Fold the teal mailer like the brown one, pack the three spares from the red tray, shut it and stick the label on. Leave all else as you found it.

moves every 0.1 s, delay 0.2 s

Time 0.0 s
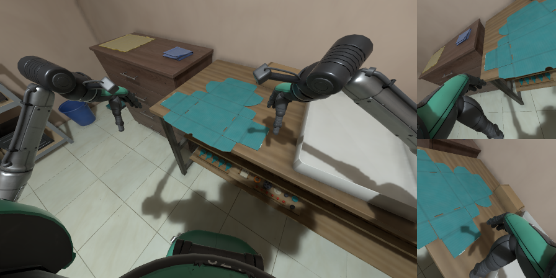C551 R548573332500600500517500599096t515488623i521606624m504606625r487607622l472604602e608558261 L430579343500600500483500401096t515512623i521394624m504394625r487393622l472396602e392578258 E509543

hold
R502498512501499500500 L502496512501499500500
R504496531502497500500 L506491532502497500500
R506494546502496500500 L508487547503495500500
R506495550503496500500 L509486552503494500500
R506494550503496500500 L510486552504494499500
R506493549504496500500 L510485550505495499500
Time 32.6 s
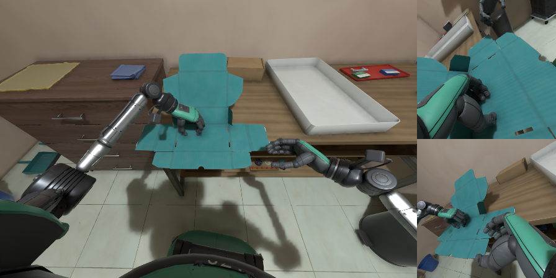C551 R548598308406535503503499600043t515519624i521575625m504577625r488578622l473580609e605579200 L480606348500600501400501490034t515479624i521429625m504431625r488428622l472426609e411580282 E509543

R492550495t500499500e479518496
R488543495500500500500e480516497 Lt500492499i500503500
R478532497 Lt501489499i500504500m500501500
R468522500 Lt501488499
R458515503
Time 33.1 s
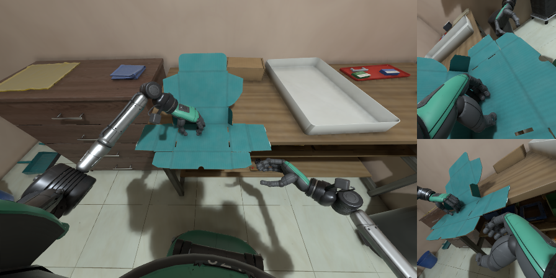C551 R543620304406534503502499600045t515517624i521577625m504577625r488578622l473580609e595587198 L480606347501600501400501490035t515480624i521429625m504430625r488428622l472426609e411580282 E509543

R452510505
R449505505 Lt501490499i500504500
R449501505 Lt500492499i500503500m500499500
R449500504 Lt500493499
R451499504 Lt500494499i500502500
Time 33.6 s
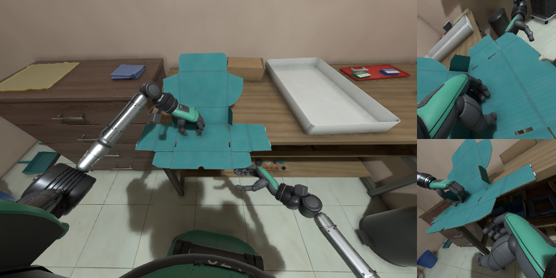C551 R522626305406534502502499600045t515517624i521577625m504577625r488578622l473580609e589592201 L480606347500600501400500490034t515479624i521429625m504431625r488428622l472426609e411580282 E509543

R459498504
R468496502 Lt500492499i500503500
R481491496 Lt501490499i500504500m500501500
R492483491 Lt501488499
R499476488 Li500505500
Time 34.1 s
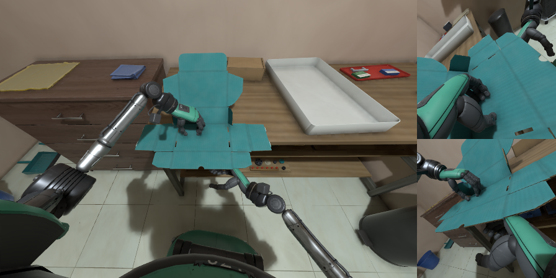C551 R499624306406534502502499600045t515517624i521577625m504577625r488578622l473580609e582597206 L480606347501600501400501490035t515480624i521429625m504430625r488428622l472426609e411580282 E509543

R501470489
R501468495 Lt500490499i500504500
R501470502 Lt500491499i500503500m500499500
R500472508 Lt500493499i500502500
R500473511 Lt500495499
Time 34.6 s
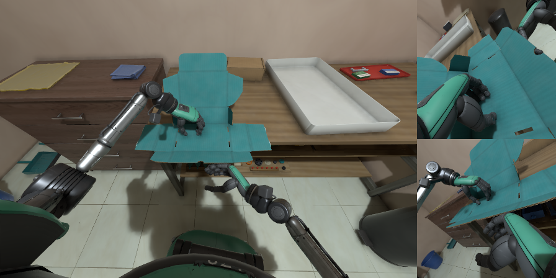C551 R498610300406534503503500600045t515517624i521576625m504577625r488578622l473580609e581596200 L480606347500600501400501490034t515479624i521429625m504431625r488428622l472426609e411580282 E509543

R500475515i501501500 Li500501500
R501478519 Lt500494499i500502500
R501480524 Lt501490499i500503500
R501484526m501503500 Lt501488499i500504500m500501500
R501489527 Lt501487499i500505500
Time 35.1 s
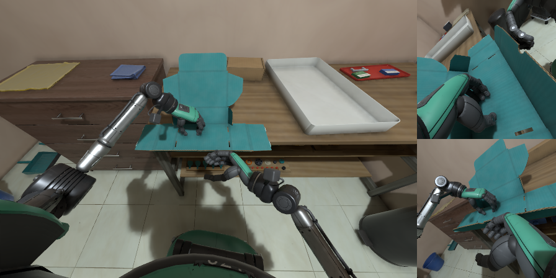C551 R498597306406534503503500600044t515517624i521577625m503575625r488578622l473580609e577599206 L480606347501600501400501490035t515480623i521429624m504430625r488428622l472426609e411580282 E509543

R501494526
R500497526m501504500 Lt501489499
R500499525 Lt501491499i500504500
R501503525 Lt500493499i500503500m500499500
R501506524m499499500 Lt500495499i500502500
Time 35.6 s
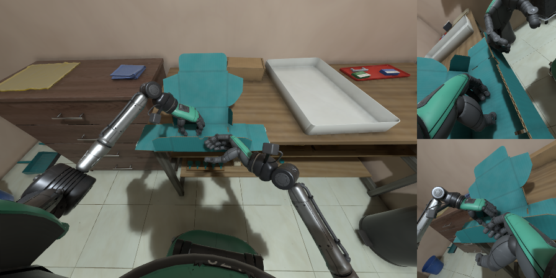C551 R498593316406534503503499600045t515517624i521577625m504576625r488578622l473580609e575601216 L480606347500600501400500490034t515479624i521429625m504431625r488428622l472426609e411580282 E509543

R500506517 Li500501500m500498500
Rr500502500 Lt500495500
Rr500502500 Lt500492499i500502500m500500501
Lt501488499i500505500m500502500
R501502502l499503499 Lt501486498
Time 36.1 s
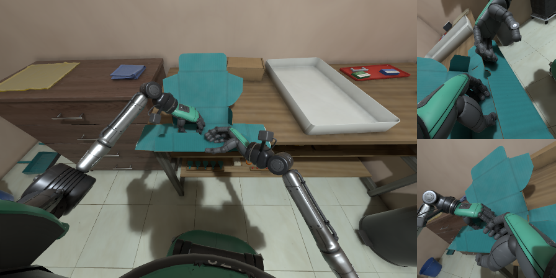C551 R498593324406534503503499600045t515517624i521577625m504577625r488577622l473577610e574602223 L480606347500600501400500490035t515479624i520429625m504429625r488428622l472426609e411580282 E509543

R508499492
R516497480l498503499 Lt501488499
R524502474 Lt501491499i500504500
R529508476r499501499l500500501e523488467 Lt500493499i500503500m500499500
R532512482l501499501 Lt500494499i500502500
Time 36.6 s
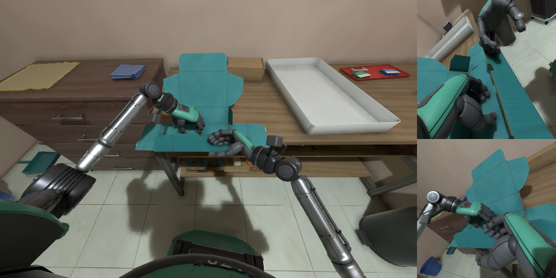C551 R504592317406535504503499600045t515517624i521577625m504577625r488578622l472581608e579600215 L480606347501600501400501490034t515479624i520429625m504431625r488428622l472426609e411580282 E509543

R534513487r500499500 Lt500496500m500498500
R537510494
R539506501 Lt500493499i500502500
R538503506 Lt501491499i500503500m500501500
R533503509 Lt501490499
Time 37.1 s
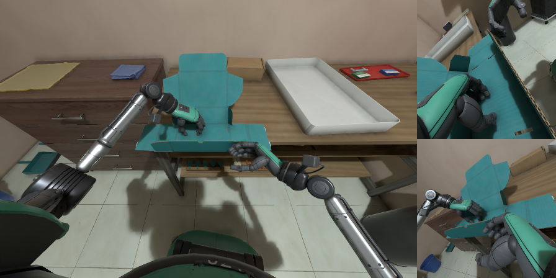C551 R520597310406534503503499600045t515517624i521577625m504577625r488578621l473580609e589594205 L480606347500600501400501490035t515480624i520429625m504429625r488428622l472426609e411580282 E509543

R521501512 Lt501489499i500504500
R510499517 Lm500501500
R501498522m501501500
R495498527 Lt501491499i500503500
R489499532 Lt501492499m500499500
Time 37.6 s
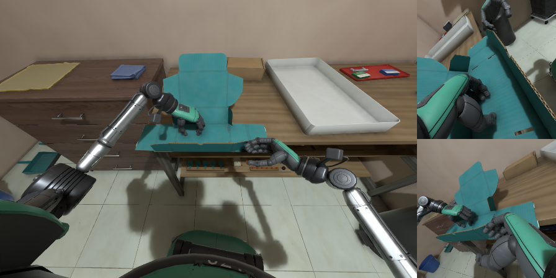C551 R532596316406534503503499600045t515517624i521577625m504576625r488577622l473580609e594591209 L480606347500600501400500490034t515479624i520429625m504431625r488428622l472426609e411580282 E509543

R485501534 Lt500493499i500502500
R482502528 Lt500494499
R482502520m499500500
R481502512i500503500 Lt501491499i500503500
R480503507i500503500 Lt501489499i500504500m500501500
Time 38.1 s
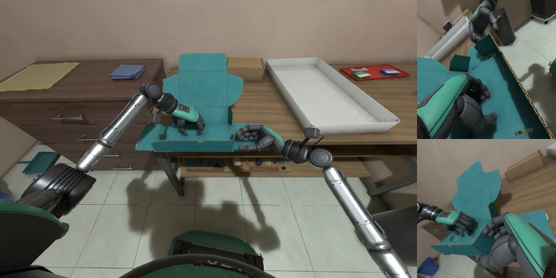C551 R525596328406534502502499600044t515517624i521575625m505577625r488577622l473580609e591594221 L480606347500600501400500490035t515480624i520429625m504430625r488428622l472426609e411580282 E509543

R480503504500498500500 Lt501488499
R480502502499495500500
R480501500499493500500i500501500r500499500
R480501497500493500500t501506500i500498500m500499500r500495500l500495500 Lt501490499
R481500490t501508499i500496500m500498500 Lt500492499i500503500m500499500
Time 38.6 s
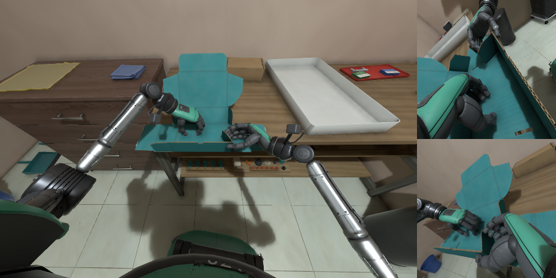C551 R514596330406534497497500600047t515516624i521578625m504577625r488577622l473580609e586596228 L480606347500600501400500490034t515479624i521429625m504431625r488428622l472426609e411580282 E509543

R482498482 Lt500493499
R486498477i500497500m500498500r500497500l500497500 Lt500494499i500502500
R491499478t500501500m500498500r500499500l500497500
R499500492499500500500t500498500i500501500m500501500r500504500l500505500 Lt500492499
R506501510499501500500t500494501i500503500m500502500r500505500 Lt501490499i500504500m500501500
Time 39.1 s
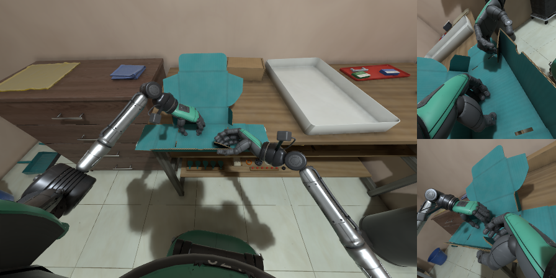C551 R507595321406534494493499600037t515523623i521574625m504575625r488573622l473574609e586597224 L480606347500600501400501490035t515480624i521429625m504430625r488428622l472426609e411580282 E509543

R514500522499503500500r500506500 Lt501488499i500505500
R519500525499504500500
R522500520500504500500t499499500
R524501514500503500500r500499500 Lt501490499i500504500
R525499507500502500500 Lt500492499i500503500m500499500
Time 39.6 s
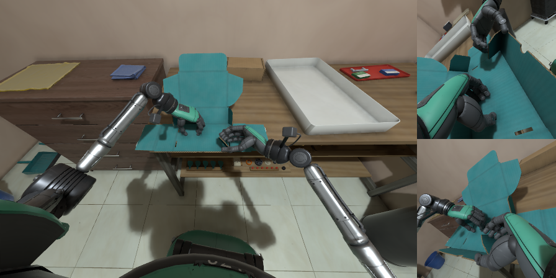C551 R514594327406534498498500600045t516516625i521577625m504577625r488579622l473579609e587596226 L480606347501600501400501490034t515479624i521429625m504431625r488428622l472426609e411580282 E509543

R528499503500502499500 Lt500494499i500502500
R531500499500502499500t495503499 Lt500495500
R530500495499502500500t495503499
R520500496t499501500 Lt500493499
Lt500491499i500503500
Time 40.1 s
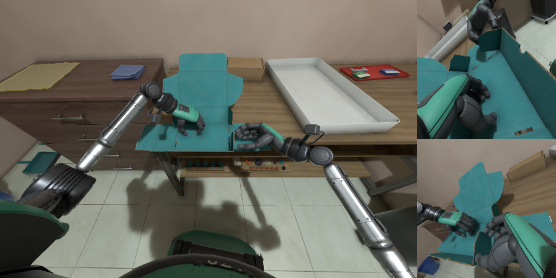C551 R528593326406534502502499600045t514517624i521577625m504577625r488578622l473579609e593593221 L480606347500600501400500490035t515480624i521429625m504430625r488428622l472426609e411580282 E509543

R500501502500500500500
R499501503
R500502504500500499500
R504503514499500493500 Lt500493499i500501500m500499500r500499500l500499500
R509505524499500486500 L498517500t500498500i500498500m500497500r500498500l500498500
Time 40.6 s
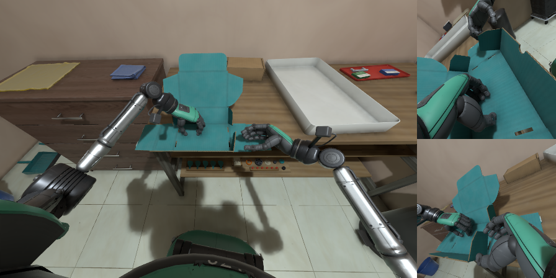C551 R530593326406535503503499600045t514517624i521577625m504577625r488578622l473579609e594593220 L480606347500600501400500490035t515479624i520429625m504430625r488428622l472426609e411580282 E509543

R512505529500500482500 L499507500t500502501i501496501m500495501r500497500l500497500
R511507527499500483500 L499493501t500503501i501496501
R508507521499500487500 L499479501i501495501m500496501
R506507514500500492500 L499465502r500499500l500499500
R503508507501500496500 L495458503500502501500i500499500
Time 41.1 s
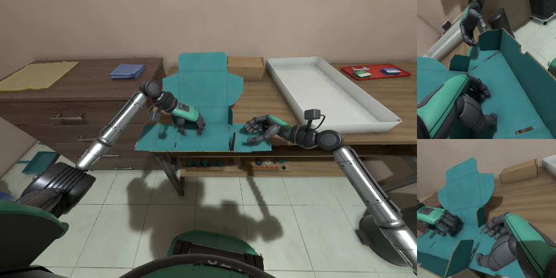C551 R535596336417556502502500600045t514517624i521577625m504577625r488578622l473579609e598589229 L480604346500600500400500490040t515481625i521426625m504425625r488425622l472423609e411580281 E509543

R501510503 L490456505500505503500m500501500
R500511503 L482460509500507505500i500501500m500501500
R500512502 L476468513499507507500
R499512501 L467485518499506507500
R499513500 L461502521500504507500
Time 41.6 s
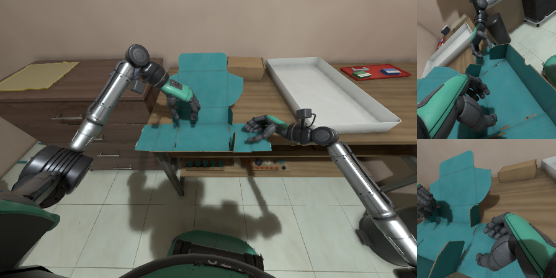C551 R537601339420560502502499600045t514517624i521577625m504577625r488578622l473579609e597589233 L473582350493600500400493499042t515482625i521424625m504425625r488424622l472422609e412569291 E509543

R500511500 L471516516
Rl496501500 L488523507501501502500
R498507500498500500500l494501500 L499526502
L501524501
Rl493501500 L500519501
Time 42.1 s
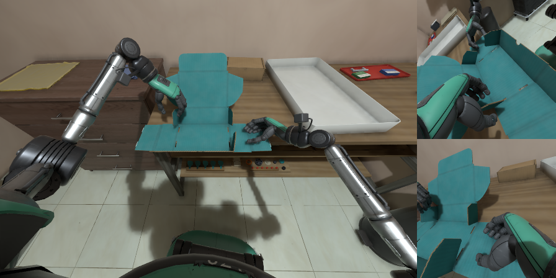C551 R537603340421561503502498600045t514517624i521577625m504577625r489577621l477579609e596589234 L462588357487599501401487503042t515482625i521425625m504425625r488424622l472422609e410567292 E509543

R499507499r498500500l492502501 L500514501
L500509501
Rl492502501 L501507500
hold
Rl490502500 L500502501
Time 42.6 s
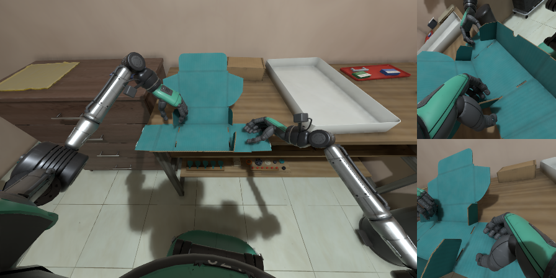C551 R537603340421561504503497600045t514517624i521577625m504577625r488577621l477579609e596589233 L462596357487599501401487503042t515482625i521425625m504425625r488424622l472422609e410570290 E509543

Rl489502500
Rr499500501
Rl489503500
Rl488502500
Rl487502500 L501499501
L502499500
Rr500501500l486502501 L502499500
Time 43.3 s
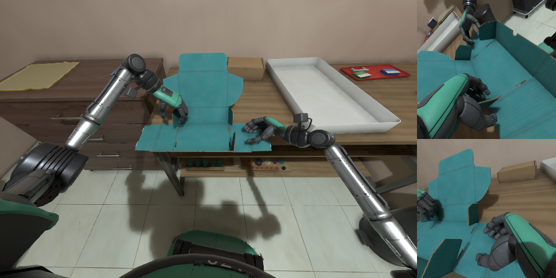C551 R537603340421561504503497600045t514517624i521577625m504577625r487577622l475579608e596589234 L462596357487599501401487503042t515482625i521425625m504425625r488424622l472422609e410570290 E509543

Rl486501501
Rl487501501
Rl487503500
Lt501492500i500503500m500496500r500495500l502498500
Lt500493500i501502500m500495501r501495501l502499500
Rl488503500 Lt501490499i501506499m500495501r501495500
Rr501499500 Lt501490499i501506499m500495501r501495500l502499500
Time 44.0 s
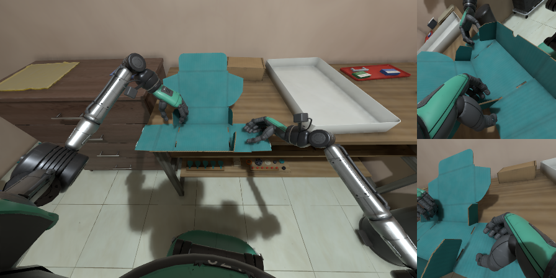C551 R537603340421561504503497600045t514517624i521577625m504577625r487578622l476579609e596589234 L462595356487599501401487503039t515479625i521426625m504423626r488422622l473421609e410570290 E509543

Rl489504500 Lt501490498m500494501r500495500l501499500
Rl489504500 Lt501490498i500505499m500494501r500495500
Rl490504501 Lt501490498i500505499m500494501r500495500l500499500
Rl489504501 Lt501491498i500505499m500494501r500495500
Rr499499499l490504501 Lt502491498i500505499m500494501r500495500
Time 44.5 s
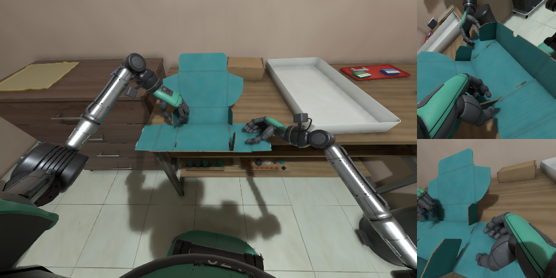C551 R537603340421561504503497600045t514517624i521577625m504577625r488578622l477579609e596589234 L462595356487599501401487503027t516466623i522433624m504415627r488415622l475420609e410570290 E509543

Rl490504500 Lt502491497i500505498m500494500r499495500l500499500
Rl491504500 Lt502491497i499505498m500494500r499494500
Rr499500500l491505499 Lt501491497i499505498m500494500r499494499l500499500
Rl492505499 Lt501491496m500494499r500494499l500499500
Rl493505499 Lt500491496m500494499r500494499
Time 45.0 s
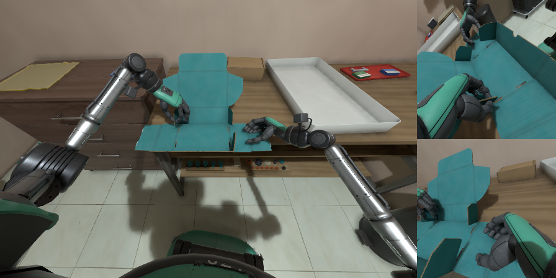C551 R537603340421561504503497600045t514517624i521577625m504577625r488577621l477579609e596589233 L462595356487599501401487503017t518454620i522439623m504405628r488406622l475419609e410570290 E509543

Rl493505500 L500502499501500500500t500491496m500494499r500495499l500499500
Rr499500501 L500505494504500500500t499491496m500494499r500496499
L500508491506501500500t499491496m500494499r500497500l500499500
Rl494505500 L500509491506501500500t500491496m500495499r500498500
L500509492506501500500
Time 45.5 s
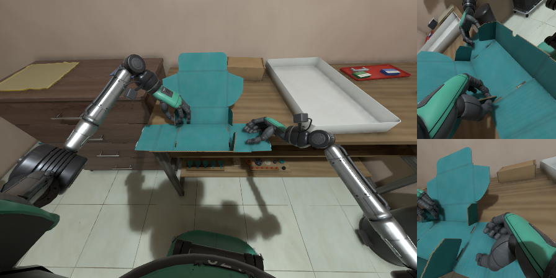C551 R537603340421561504503498600045t514517624i521577625m504577625r488577621l477580609e596589233 L462596355487599505401487502020t517452620i522438623m504396627r487398621l475417609e407572287 E509543

Rr499500501 L501510493505501500500
Rl493504500 L501510494505501500500
L501509495505501500500
L500509497504501500500
Rl493504500 L500509498503501500500
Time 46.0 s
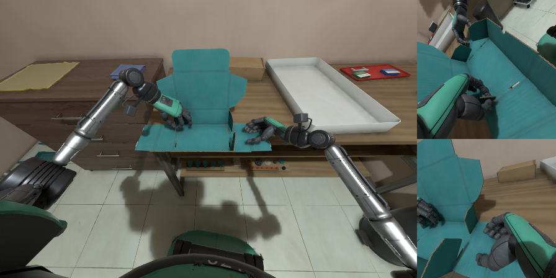C551 R537603340421561504503498600045t514517624i521577625m504577625r488577621l477581609e596589233 L462600351487598515401487502022t518451620i522437623m504392626r487397621l475417609e403574281 E509543

Rr498500501l492504500 L500510499
L501511500
L501511501
L501512502500500501500
L500513502
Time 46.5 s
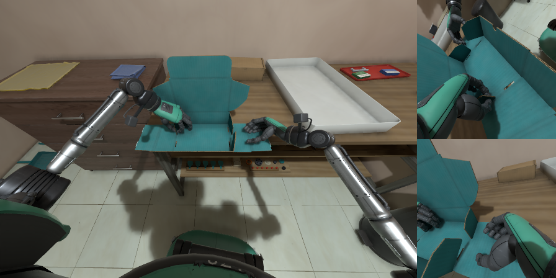C551 R537603340421561504503497600045t514517624i521577625m504577625r487577622l476581609e596589234 L462604350488597520401487503021t518451620i522438623m504392626r487397621l475417609e401575278 E509543

Rr499500500l493503500 L500514502499500503500i500504499m501495499r500498500l500499500
L501514502498500507500t500493497m501494499
Rl493502500 L504513502498500515500m501494499
Rl493501500 L504513502498500517500m502494499r500498500l500499500
Rr499499500 L502514502m502495500
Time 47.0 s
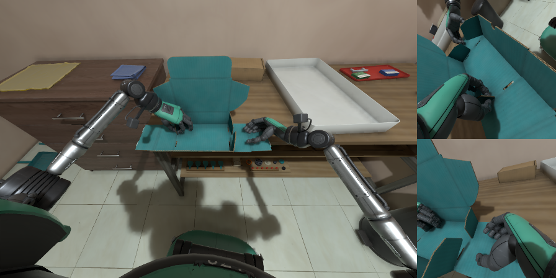C551 R537603341421561504503497600045t514517624i521577625m504577625r487578622l475582609e596589234 L463605351487597522401486503022t517452620i522438623m504392625r487395621l475416609e401575278 E509543

Rr499498499 L499516502498499508500m502496500r500498500l500499500
Rl494500501
Rl494500501
Rl493499501
R500504501t501495500i500505500m500505500r499504500l494503500
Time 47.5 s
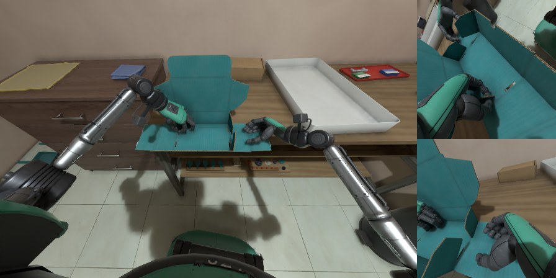C551 R537603341421561504502497600045t514517624i521577625m504577625r487578621l476582608e596590234 L464604351477595523403476502021t518452620i522437623m504395622r487393621l475414609e403575281 E509543

R499496500t501490500i500510500m500510500r499510501l495511498 L498514501497499508500
R500489499t500485500i500515500m500515500r500515500l499514496 L498513501498499509500
R500486498t500482500i500515500m500517500r501518500l501515495 L499513501498499510500
R499489492499500501500t500483500i500516500m500518500r501518500l501511496 L499513501498499510500
R498496482499502504500t500485499i500512500m500515500r501511500l499508497 L498513501498499510500
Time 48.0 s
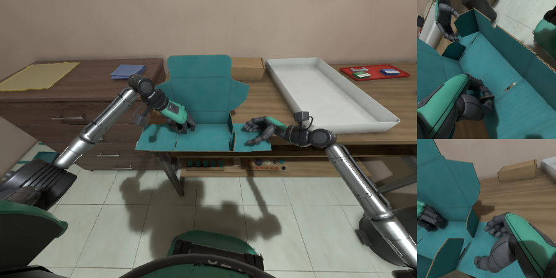C551 R537600339421561503502499600068t515506625i521589625m504589625r487590622l473594606e597588234 L464603350475594523403474502021t518453620i522437623m505395622r487392621l475414609e403574282 E509543

R496501470500504507500r500507500l498504498 L498513500498499510500
R494503457500506511500i500504499r500504500l499502499e499504445 L498512500498498511500
R491504448500508514500
R490505444501509515500
R489504448502510514500
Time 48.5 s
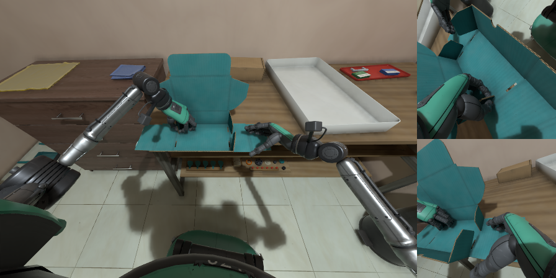C551 R535598324414551509510499600096t515488623i521604625m504606625r487606622l472604602e598589212 L465603350468592523406467500022t517453621i522437623m505396622r487392621l475414609e405574284 E509543

R489504459502511511500
R489511474501512507500
R490526488500513504500
R490541499499514501500
R491549505499514500500
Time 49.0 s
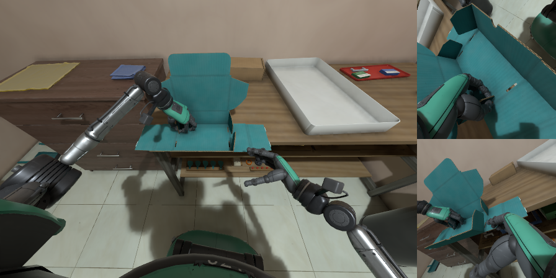C551 R530600303410535526527499596096t515488623i521606624m504606625r487607622l472604602e590586187 L465603350467592523406467500022t517453621i522437623m505396622r487392621l475414609e405574284 E509543

R492544510500512500500
R495529516500508500500
R498514524500505500500
R501506533499504499500
R503500533499501499500
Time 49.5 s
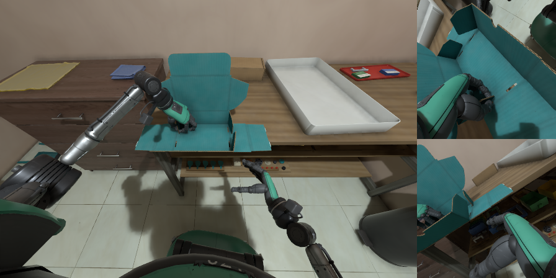C551 R526620306417533545547499588096t515488623i521606624m504606625r487607622l472604602e573591183 L465603350468592523406467500022t517453621i522437623m505396622r487392621l475414609e405574284 E509543

R505487520499497500500
R506478506500494500500
R505473500500494500500
R502472501500494499500
R498471502501494496500e504501505
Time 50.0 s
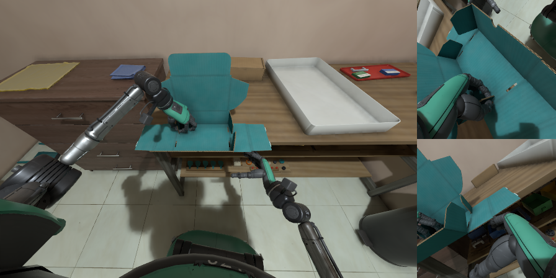C551 R527617317416534543546500589096t515488623i521606624m504606625r487607622l472604602e569597191 L465603350468592523406467500022t517453621i522437623m505396622r487392621l475414609e405574284 E509543

R496471502503494494500e502502506
R495474501505495492500
R493479502506497490500i502501500
R492485504506500487500i503501500
R492490506505502486500 L496514500
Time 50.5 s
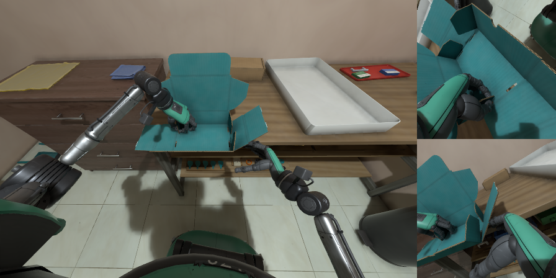C551 R527602316416540536536492593096t515488623i519606624m504606625r487607622l472604602e570598194 L465603350467592523406467500022t517453621i522437623m505396622r487392621l475414609e405574284 E509543

R491493507505503485500
R491494509504504484500e484505506
R490495510503505484500i502500500e488505509
R491495511502505485500e489506512
R491495511501505485500e489506514
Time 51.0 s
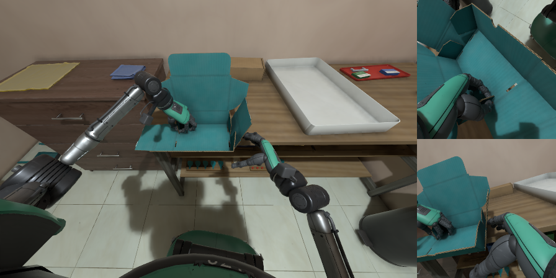C551 R524598319429556543536477590096t515488623i521606624m504606625r487607622l472604602e563600196 L465603350467592523406467500022t517453621i522437623m505396622r487392621l475414609e405574284 E509543

R490494511500505485500e491506518
R490494511499505485500e492506521
R491495512498505485500i501501500e494506524
R492495512498505487500e498505527
R492495513497504489500e501503529
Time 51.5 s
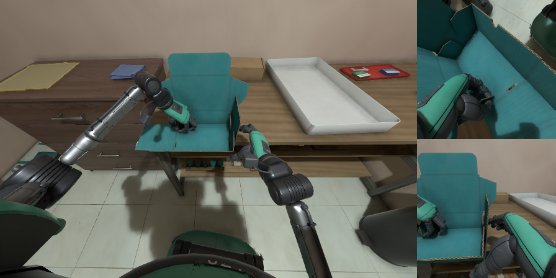C551 R520594324453573550537465586096t515488623i522606624m504606625r487607622l472604602e557603207 L465602350467592523406467500022t517453621i522437623m505396622r487392621l475414609e405574284 E509543

R494497513497503490500e500502529
R495496514497503492500e499501527
R496497514497503493500e500501526
R498497516498502494500e501500526
R499498516498502494500e503499525
